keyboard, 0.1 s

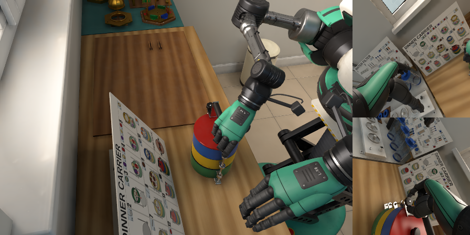R 152 616 451, -13 99 10, -59 0 -81, 8, tips 9 31 124, 21 64 126, 7 44 70, -9 40 63, -22 39 57. L 195 487 232, 0 100 0, 98 0 18, 96, tips 15 12 123, 21 -106 124, 4 -106 125, -13 -107 122, -28 -104 102. Base. Camera 802, 2 74 67, 100 -2 0

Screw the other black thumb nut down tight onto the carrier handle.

R> x8 thumb 2 0 -1
